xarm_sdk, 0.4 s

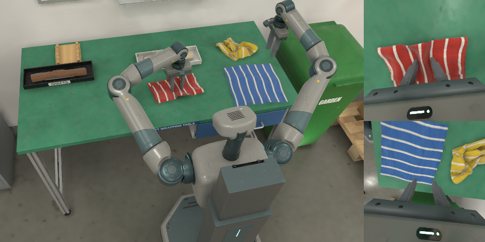R 640 -429 1020, 0 0 -100, 100 1 0, 50. L 602 86 874, 0 0 -100, -13 99 0, 42. Base. Camera -575 408 2195, 58 -18 -80, -23 -97 5
right.set_servo_cartesian([639.9, -429.3, 1020.1, 179.7, -0.1, 90.4])
right.set_gripper_position(329)
left.set_servo_cartesian([602.3, 85.7, 874.0, -179.9, 0.1, -172.8])
left.set_gripper_position(279)
base.move(0.0, 0.0, 0.0)

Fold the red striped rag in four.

right.set_servo_cartesian([640.2, -429.1, 1020.1, 179.8, -0.1, 90.4])
left.set_servo_cartesian([601.6, 94.7, 870.2, -180.0, 0.0, -172.7])
left.set_gripper_position(219)
base.move(0.1, 0.3, 0.0)
